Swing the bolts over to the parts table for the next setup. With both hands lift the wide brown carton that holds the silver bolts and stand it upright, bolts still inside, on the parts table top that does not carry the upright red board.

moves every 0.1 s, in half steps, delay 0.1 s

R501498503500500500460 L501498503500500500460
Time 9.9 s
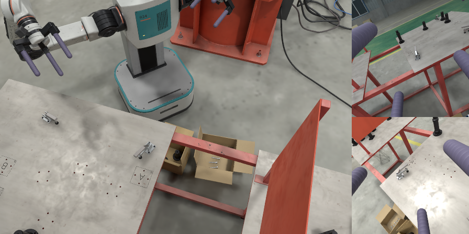C561 R394701401556537426437461433116e322762483 L520702468444507417418513556116e595739601

R508506506502500501460 L505508498502498501460
R524520509508498502460 L514522489504494500460
R542536513513498501500 L525536479507488499460
R558548518516496503460 L533548471507484499468
R567556522518494504463 L541558468509484500500
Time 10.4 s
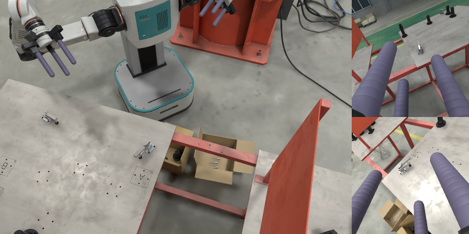C561 R402709403556544430439466429074e322761482 L524710463451511413414511550041e595738601

R577564524520494505500 L548564467512482499500
R584566523520492505500 L551570466512482499500
R584564523518492504500 L550572468510482498500
R585564521517492506500 L551572471510482498500
R587562522515490505500 L549572474509484500500
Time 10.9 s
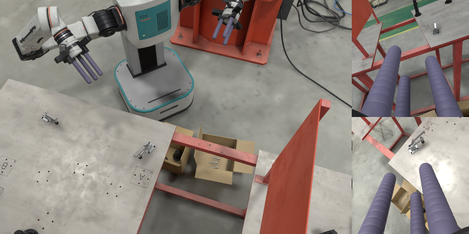C561 R425727409558558443445477420040e325757479 L538729454466521408407508537041e595738601

R586560520514490504500 L551572475509486500500
R586560520514492504500 L552572478507488499500
R586560520514492504500 L549572479507488499500
R586560520512490503500e530478468 L549576481506490501500
R584560519510490502500 L548576482504492500500
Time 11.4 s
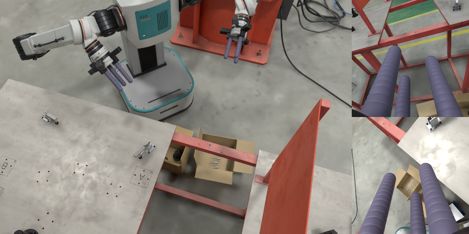C561 R449745413559568456452485413040e331750472 L552750447476527407404506527041e596741600

R585562517509490504500 L546576486504492500500
R584562519509490504500 L543576487
R581562520509492504500 L543578489502496501500
R581562520507492503500 L542580491
R580564522507492503500 L538578493502498501500
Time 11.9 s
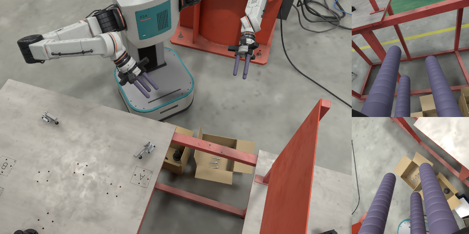C561 R472763418559574467460491409040e343743462 L564772443480529407403505523041e598747598

R578564523507492503500 L537580497501498503500
R576566522505492503500 L534580498
R575568524505492503500 L530582501498502504500e502506486
R574568525505492504500 L528582502e498482475
R572568526505492504500 L529586504497502503500e498474471
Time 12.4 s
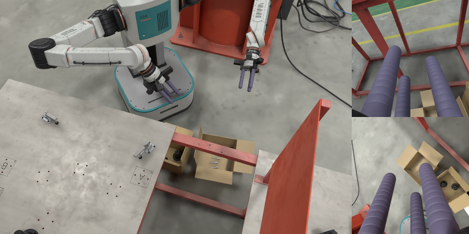C561 R493782424557579477468495406040e360739452 L573795442478529407403502523041e599749595

R571568528505492504500 L526584510497504505500e501488470
R569572532505492504500 L523584513497506507500e504508467
R566572533503492503500 L519584515497506507500
R565574532503494503500 L516584518497508507500
R561574535503494503500 L515580520495508506500
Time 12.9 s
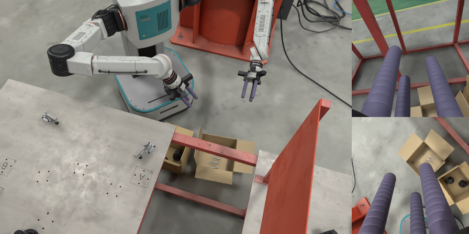C561 R513803433554582484474498403040e380740444 L579819445471524407404497529041e600751588

R560576537502492505500 L513582524494508508500
R558576538502492505500 L514580526496506509500
R554578540504494506500 L513580528495506511500
R552578539504494506500 L514578531495506511500
R550580540501494507500 L516578532497506512500
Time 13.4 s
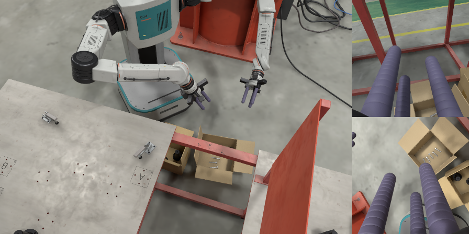C561 R529825444550586491481500402040e403746439 L584842453463516408407489535041e602762581

R546582543501494507500 L516576532496504514500
R543582544501496507500 L516578532495502515500
R542582543503496508500 L518578533498500514500
R539584544502496510500 L520576533498500514500
R535586545501498512500 L523576532499498517500
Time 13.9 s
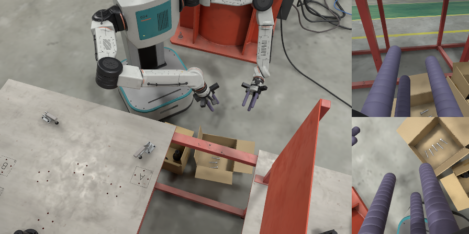C561 R542849456542591495485501401040e425756440 L589864461460508409410478538041e601778574

R532586546501500512500 L525578531499494517500
R530588545500500513500 L526576530500492515500
R525582542500502513500 L525570527500492515500
R517572539501506512500 L524562524500492513500
R512558532500506509500 L520550518502492510500
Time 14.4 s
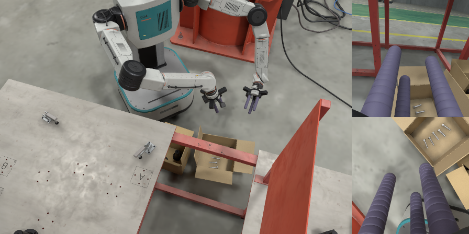C561 R550873467530595496483501401040e445768447 L596885469464502407413464533041e597797569

R508544526498506508500 L514536513503492508500
R501526516499506506500 L509522509502494505500
hold
L498498499
R500496500
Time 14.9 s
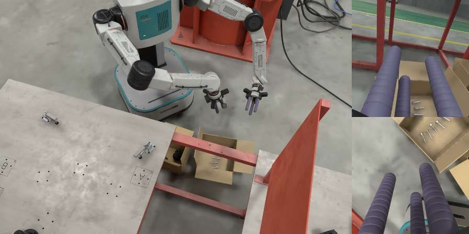C561 R551879471525597495480500402040e451772450 L599891471467501406413460529041e595802569

hold
hold
hold
R497496501 L497494501
hold
hold
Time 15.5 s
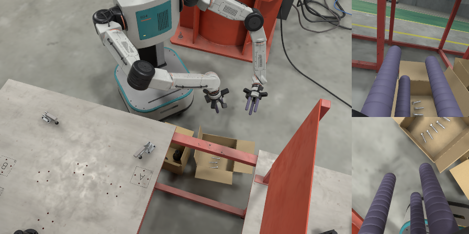C561 R551879471525597495480500402040e451772450 L599891471467502405413460529041e595801569

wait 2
R497502501e498514499 L497502501
R497510501e498522499 L497510501e496516489
R497520501e500526500 L500518500e496524489
R498526499e502532501 L501524498e498534495
R497536501e502540501 L499534502e499542497
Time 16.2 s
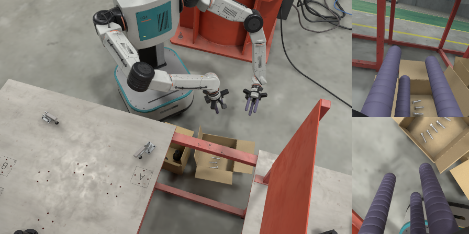C561 R551883471525597495480500402040e451777450 L599894471467502406413460529041e595806568

R500540500e504544502 L499540502e495548496
R500542500e504544502 L497540501e494550493
R497540501e504542502 L497540501e494548493
R497534501e502538501 L497534501e497542497
R499532502e502538501 L500532500e497540497
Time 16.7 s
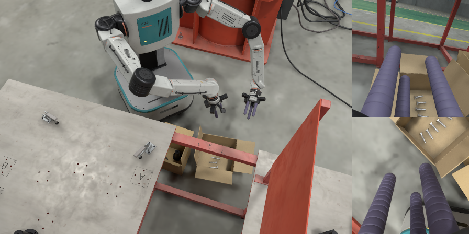C561 R551894471525597495480500402040e451788450 L599906471467502406413460529041e594817567

R500532500e502538501 L500530500e499538497
R497532501e502538501 L497532501e499538497
R498530499e500536500 L497530501e499538497
R500532500e502538501 L498530499e497540497
R499530502e502536501 L500530500e499538497
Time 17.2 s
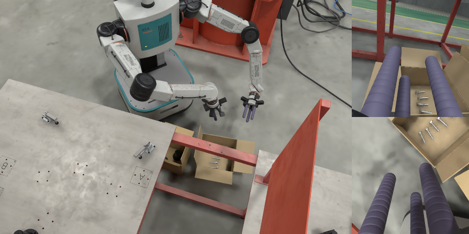C561 R551904471525597495480500402040e451797450 L599915471467502406413460529041e594827567

R499534502e502540501 L499534502e499542497
R498536499e502542501 L499536502e499544497
R498536499e502542501 L498536499e499544497
R497538501e502544501 L498536499e497546497
R499536502e502540501 L499532502e497542497
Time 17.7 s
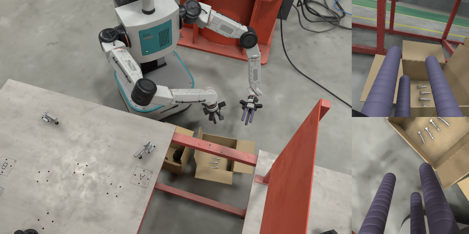C561 R551914471525597495480500402040e451808450 L599926471467502406413460529041e594837567

R500530500e502536501 L499530502e499538497
R500530500e502536501 L498530499e499538497
R497534501e502538501 L498532499e499542497
R497536501e502540501 L500534500e499542497
R500538500e502544501 L499538502e499546497
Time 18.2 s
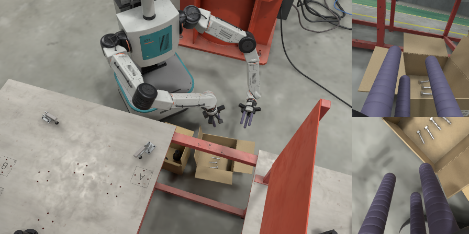C561 R550924471525597495480500402040e451818450 L599935471467502406413460529041e594847567

R500538500e502544501 L499538502e497546497
R499532502e500538500 L500532500e498540499
R499532502e502538501 L498530499e499540497
R498534499e502538501 L497532501e499540497
R498536499e502540501 L497534501e499542497
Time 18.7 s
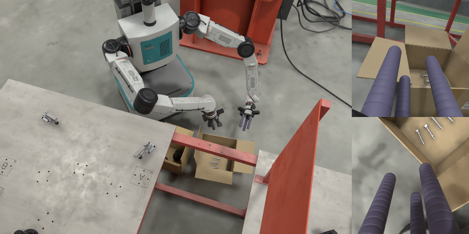C561 R551934471525597495480500402040e451828450 L599946471467502406413460529041e594857567

R500536500e502542501 L500534500e497544497
R499532502e502538501 L500532500e499540497
R499532502e500538500 L500532500e499540497
R500534500e500540500 L500534500e499542497
R498538499e502542501 L499536502e499544497
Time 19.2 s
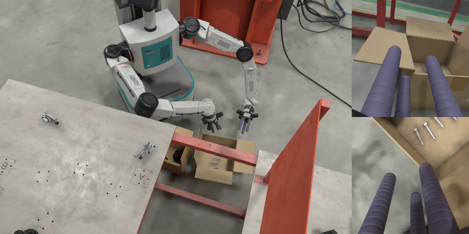C561 R551944471525597495480500402040e451838450 L599956471467502406413460529041e594868567

R498534499e500540500 L497534501e500542500
R500526500e500536500 L500526500e502534501
R500518500e500528500 L500518500e502526501
R499512502e500518500 L500510500e500518500
Le500510496
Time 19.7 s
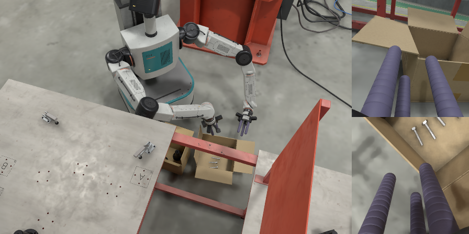C561 R551952471525597495480500402040e451846450 L599964471467502406413460529041e595875568

hold
hold
hold
R506534501 L494498471
R514570504 L486498439
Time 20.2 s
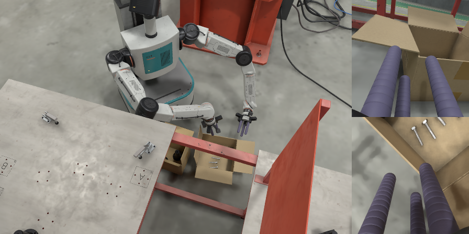C561 R551955471525597494480500402040e452848450 L598964469467502406413460529041e595875566

R514586504 L477498421
R513582501501498498500 L472498421
R509574500 L473498426
R507562499 L476498438
R505544498 L480498453
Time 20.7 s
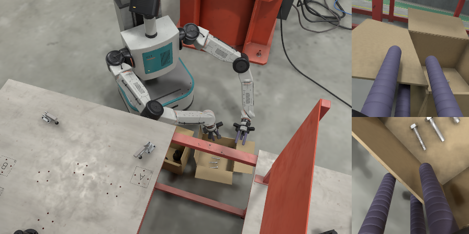C561 R554977471525597496481501402040e456864456 L592964448467501406413460530041e590879554

R503530499498502499460 L483498466500500500500
R502514501 L485498480
L487498490
L492498494
hold
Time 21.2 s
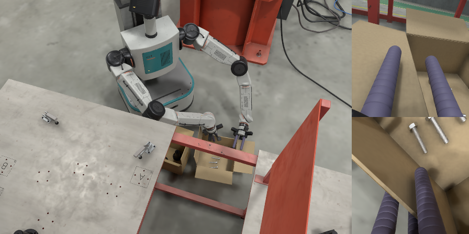C561 R555981471525597495480500402010e457867458 L588965443467501406413460530041e588880551

hold
L497496501500500500460
hold
hold
L497496501
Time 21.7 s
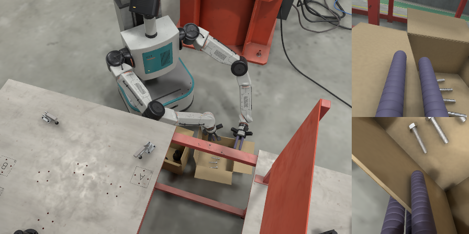C561 R555981471525597494480500402010e458867458 L588964443468502405413460529010e588879551

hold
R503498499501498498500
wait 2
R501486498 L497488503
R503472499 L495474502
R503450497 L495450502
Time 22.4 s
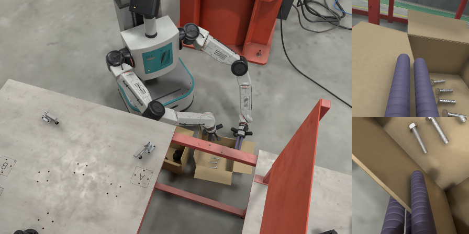C561 R555980472525597495480500402010e457866457 L588963443468502405413460528009e590877552

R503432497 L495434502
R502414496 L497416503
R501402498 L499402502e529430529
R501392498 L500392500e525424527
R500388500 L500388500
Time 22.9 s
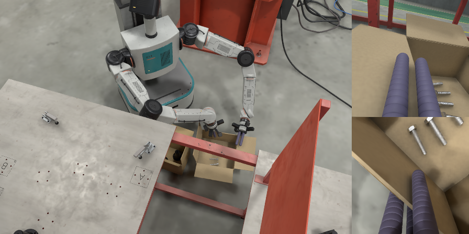C561 R555960471526596495481501402013e454851452 L587943443468502405413460529013e598858559

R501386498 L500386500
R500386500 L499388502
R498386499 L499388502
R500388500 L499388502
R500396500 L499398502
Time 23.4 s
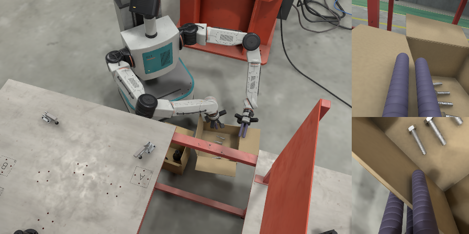C561 R555930471526597496481501402012e449833450 L587913443468503405413460529012e602839574

R499410497 L497412501
R499430497 L499432502
R501448498 L499450502
R501470498 L499472502
L497488501
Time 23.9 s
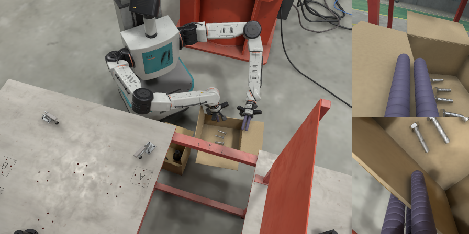C561 R555912471526597495481500402010e447824450 L588894443468502405413460529009e602833581

R498494499
hold
hold
R501492498e505492504 L497492501e501494489
R501486498e505486504 L497488501e501490489
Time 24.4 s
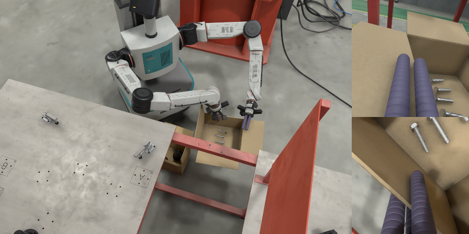C561 R555911471525597496481501402010e447823450 L588894443468502405413459529009e601832581

R498478499e504482502 L497480501e500486491
R500474500e504478502 L497474501e501480494
R500468500e504472502 L497468501e501474494
R498462499e502466501 L497462501e501470494
R498456499e504462502 L497456501e500464496
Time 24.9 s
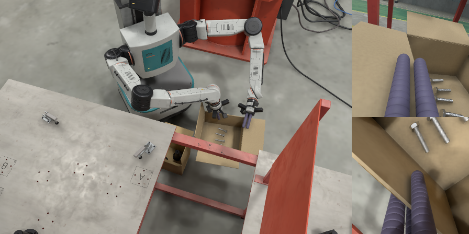C561 R555904471525597496480501402010e447816450 L588887443467502405413460529009e601825581

R500448500e501456503 L498450504e499460497
R500446500e501458503 L497448503e500462500
R498448499e502460501 L497452501e501464498
R498452499e502460501 L497454501e501462494
R500456500e502460501 L499458502e501464494
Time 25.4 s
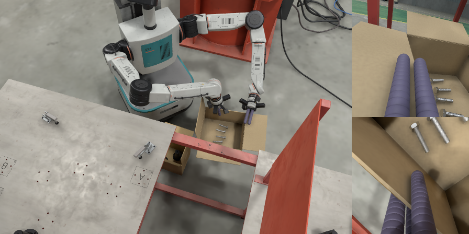C561 R555891471525597496481501402010e447804450 L588874443468502405413460529009e601813582

R500454500e502458501 L497454503e501462494
R498452499e502458501 L497454501e501460494
R498452499e502458501 L497454501e501462494
R500452500e502460501 L497456501e501462494
R500452500e502458501 L497454503e501460494
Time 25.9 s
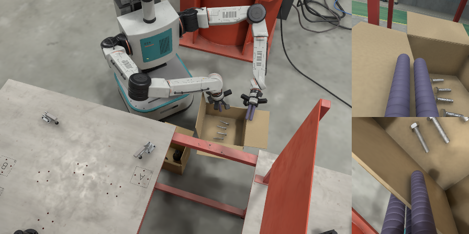C561 R555879471525597496480501402010e447792450 L588863443467502405413459529009e601801582

R498450499e502456501 L497452503e501460494
R498450499e502456501 L497452503e500460496
R500452500e502460501 L497454501e501462494
R500456500e502462501 L497458501e500464491
R498456499e502462501 L497458501e501464494
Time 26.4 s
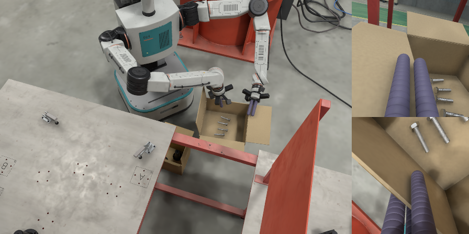C561 R555868471525597496480501402010e447780450 L588851443467502406413460529009e601790581

R498456499e502460501 L497458503e501464494
R500452500e502458501 L497454503e500462496
R500454500e502460501 L497454501e501462494
R498450499e502458501 L497452501e501462494
R498452499e502458501 L497454501e501462494
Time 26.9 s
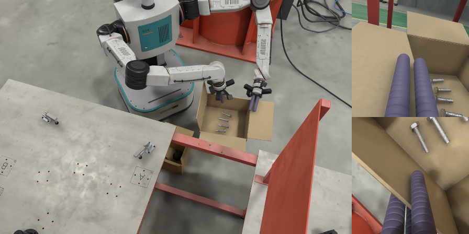C561 R555856471525597496480501402010e447769450 L588839443467502406413460529009e601778582

R500452500e504458502 L497454503e501460494
R500452500e502458501 L497452503e501460494
R498452499e502458501 L497454503e501462494
R498452499e502458501 L497454503e501462494
R498452499e504458502 L497454501e500460491
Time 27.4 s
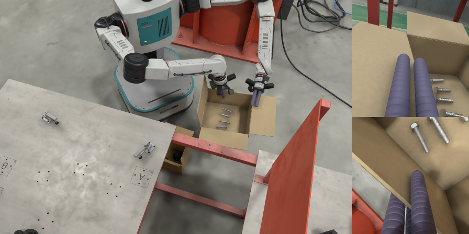C561 R555844471525597496481501402010e447757450 L588827443468502405413460529009e601766582

R498452499e502458501 L497454501e499462493
R498456499e502462501 L497458503e501464494
R500456500e502462501 L497458503e501464494
R500456500e504462502 L497458503e500464491
R498456499e502462501 L497458501e501466494
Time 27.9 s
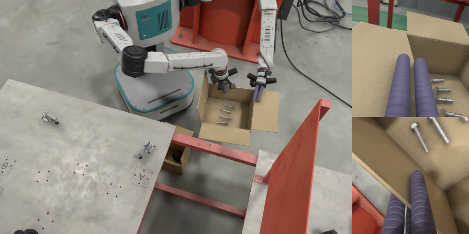C561 R555833471525597496480501402010e447746450 L588816443467502405413460529009e601755582

R498454499e502462501 L497456503e501464494
R498454499e502462501 L497456503e501462494
R498456499e502462501 L495456502e500464491
R498458499e504464502 L497460501e500466491
R498460499e504466502 L497462503e502468492
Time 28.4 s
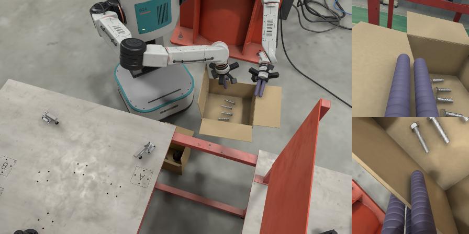C561 R555822471525597496481501402010e447735450 L588806443467502405413460529009e601744582

R498456499e504464502 L497458503e501466494
R497458501e502464501 L497458503e501466494
R497462501e504466502 L497462503e501468489
R498468499e504470500 L497470503e501472489
R498472499e504474500 L497474501e501476487
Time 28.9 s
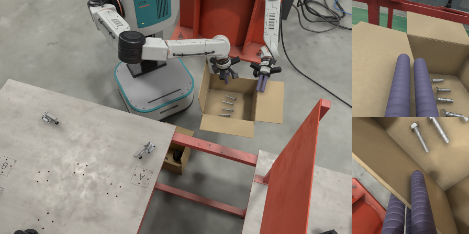C561 R555813471525597496481501402010e447725450 L588796443468502405413460529009e601735581

R498478499e504484502 L497482501e502482490
Re504494502 L497488503e500494491
hold
R498492499
hold
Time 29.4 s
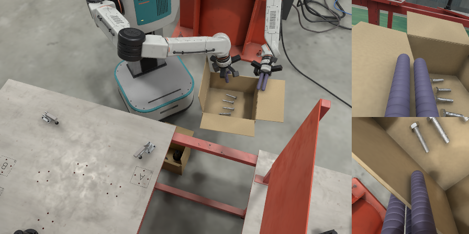C561 R555811471525597496481501402010e447723450 L588794443468502405413460529009e601732581

hold
hold
R500476496498502499500 L497478497
R502458490 L498460490497504501500
R504438486498504499500 L497442483498506499500
R504426482498506499500 L494428475498508499500
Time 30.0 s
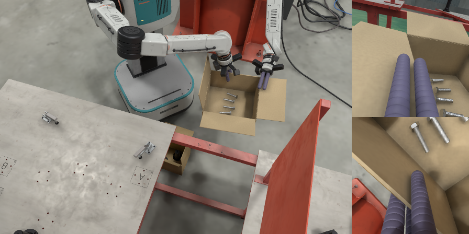C561 R556804470525597495479501402010e446719451 L588787441465502406414459531009e601729581

R501412474498508499500 L490412469498508499500
R496404470498508499500 L485404465497508501500
R489400466498508499500 L478402461497508501500
R485402466498508499500 L472404461497508501500
R479404464499510497500 L466406458497508501500
